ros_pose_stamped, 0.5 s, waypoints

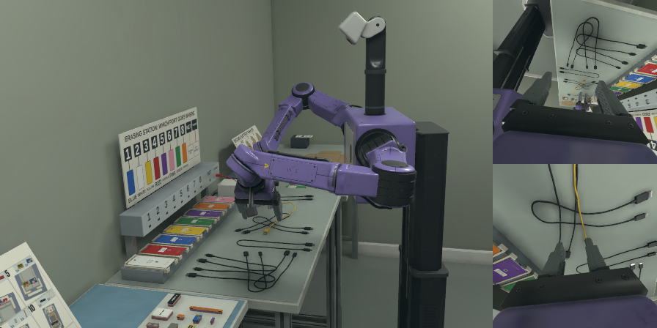R 422 -183 92, 4 7 -100, -90 44 0, 40. L 398 330 241, -12 -56 -82, 98 -21 0, 84. Base. Camera 316 1574 691, 9 -97 -24, -100 -8 -5
right_pose: {position: {x: 0.4220, y: -0.1826, z: 0.0920}, orientation: {x: -0.528, y: 0.848, z: 0.021, w: 0.036}}
right_gripper: {position: 0.0397}
left_pose: {position: {x: 0.3982, y: 0.3296, z: 0.2410}, orientation: {x: 0.743, y: 0.598, z: -0.234, w: 0.189}}
left_gripper: {position: 0.0840}
base: {forward: 0.0000, left: 0.0000, turn_left: 0.000}

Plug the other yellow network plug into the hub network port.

right_pose: {position: {x: 0.4137, y: -0.1346, z: 0.0664}, orientation: {x: -0.600, y: 0.798, z: 0.033, w: 0.042}}
left_pose: {position: {x: 0.3983, y: 0.3294, z: 0.2407}, orientation: {x: 0.743, y: 0.598, z: -0.235, w: 0.189}}
